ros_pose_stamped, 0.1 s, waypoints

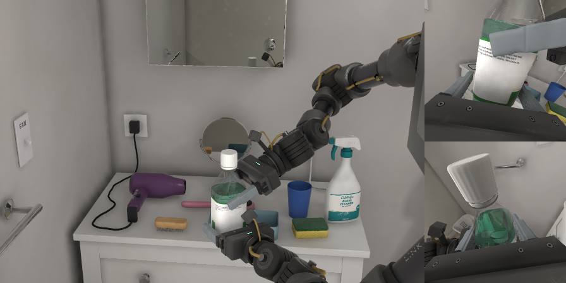R 519 -175 247, 75 53 -39, 57 -82 0, 68. L 516 -186 172, 57 -82 -4, -82 -57 0, 92. Camera 412 950 800, 11 -93 -35, -99 -12 0
right_pose: {position: {x: 0.5192, y: -0.1748, z: 0.2471}, orientation: {x: -0.796, y: -0.251, z: -0.526, w: 0.164}}
right_gripper: {position: 0.0677}
left_pose: {position: {x: 0.5159, y: -0.1864, z: 0.1719}, orientation: {x: 0.639, y: -0.332, z: 0.615, w: 0.320}}
left_gripper: {position: 0.0920}

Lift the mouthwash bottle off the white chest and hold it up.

right_pose: {position: {x: 0.5186, y: -0.1757, z: 0.2488}, orientation: {x: -0.796, y: -0.248, z: -0.528, w: 0.162}}
right_gripper: {position: 0.0652}
left_pose: {position: {x: 0.5150, y: -0.1857, z: 0.1717}, orientation: {x: 0.636, y: -0.336, z: 0.618, w: 0.318}}
left_gripper: {position: 0.0860}
